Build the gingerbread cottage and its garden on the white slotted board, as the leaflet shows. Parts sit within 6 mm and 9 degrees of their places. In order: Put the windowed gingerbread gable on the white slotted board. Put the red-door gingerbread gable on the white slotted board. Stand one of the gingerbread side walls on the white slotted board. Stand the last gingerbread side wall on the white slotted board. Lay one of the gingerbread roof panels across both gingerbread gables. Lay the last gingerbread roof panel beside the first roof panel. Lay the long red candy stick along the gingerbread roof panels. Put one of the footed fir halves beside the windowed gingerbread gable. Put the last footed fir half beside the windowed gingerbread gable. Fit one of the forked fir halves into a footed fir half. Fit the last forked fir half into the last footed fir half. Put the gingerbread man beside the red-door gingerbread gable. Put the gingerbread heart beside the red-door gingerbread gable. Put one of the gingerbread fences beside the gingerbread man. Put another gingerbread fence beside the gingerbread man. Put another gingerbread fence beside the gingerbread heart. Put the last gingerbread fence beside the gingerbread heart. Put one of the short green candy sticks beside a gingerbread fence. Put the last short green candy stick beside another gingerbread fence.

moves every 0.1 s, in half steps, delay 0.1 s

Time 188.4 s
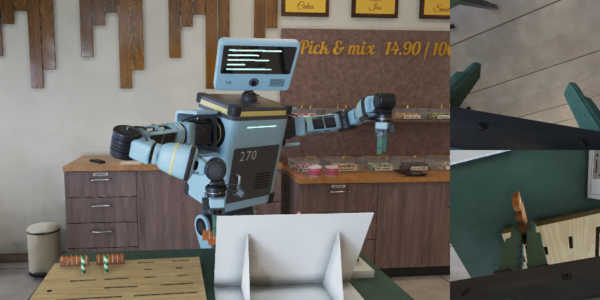C507 R499610587501600499511499401007e423537590 L666559695499600500548501588110e648529766

R595456533e592478440
R592456539e599474447
R589456545e601478456
R589456550e606478463
R586464553500502500500
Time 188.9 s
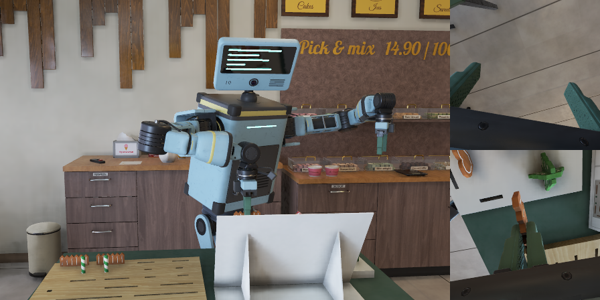C507 R524598599501600499511499401007e451531577 L666559695499600500548501588110e648529766

R586470556
R588474560
R589484564e623484499
R590494563501502499500e621488509
R589504562e614498515
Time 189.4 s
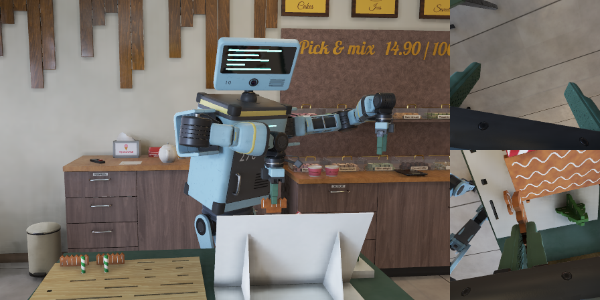C507 R549592616500600499510499400007e484526574 L666559695499600500548501588110e648529766

R588516560e614508524
R589528556
R588538554
R585548549
R582558543
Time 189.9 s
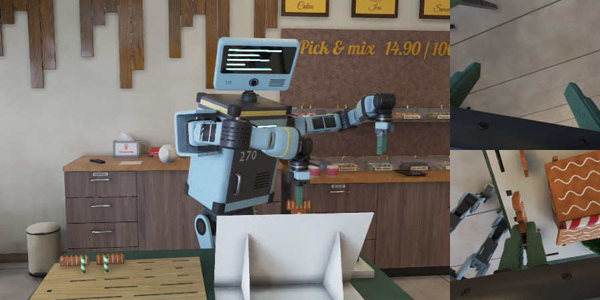C507 R573601632500600500509500400007e513532583 L666559695499600500548501588110e648529766

R577568537
R570576530
R557580523
R541580514
R521562505
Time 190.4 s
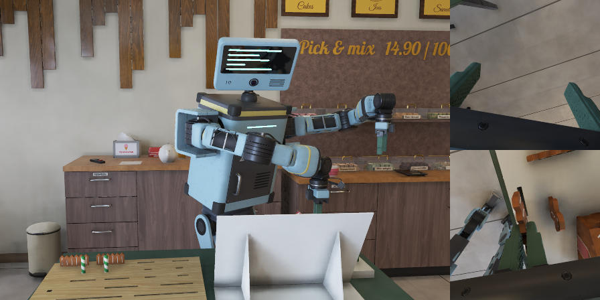C507 R591621640500600500509500400007e530546596 L666559695499600500548501588110e648529766

R506540497
R500518497
R499506499
hold
hold
hold
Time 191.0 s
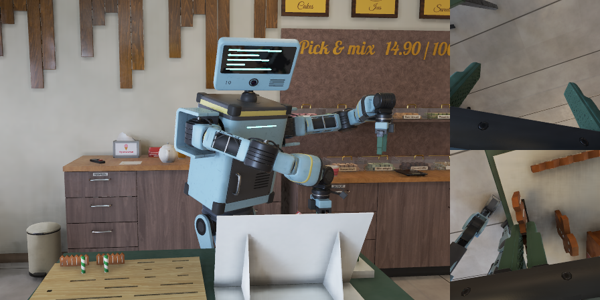C507 R591626640501600500509500400007e530549597 L666559695499600500548501588110e648529766

hold
R499502499
R499506499
R500510500
R500510500
R500510500
R501510499
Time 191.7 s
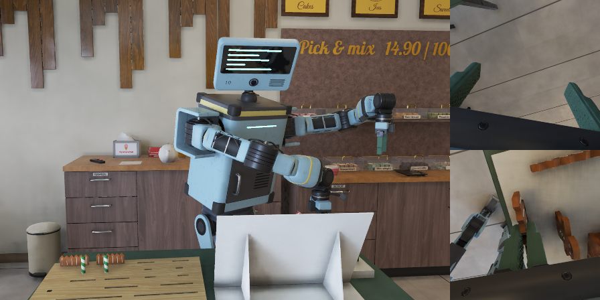C507 R591628640501600500509500400007e530550597 L666559695499600500548501588110e648529766

R500510500e504498504
R500512500
R500510500
R500512500
R500510500500500500509
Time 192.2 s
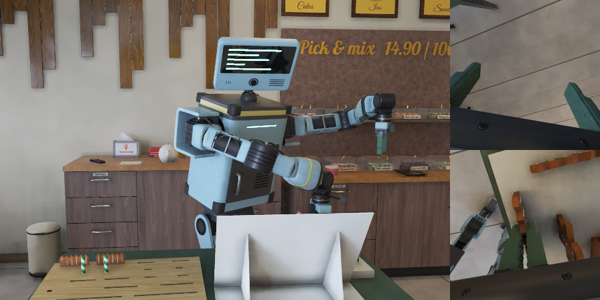C507 R591631640501600500509500400007e531551598 L666559695499600500548501588110e648529766

hold
hold
hold
hold
hold
R500488500
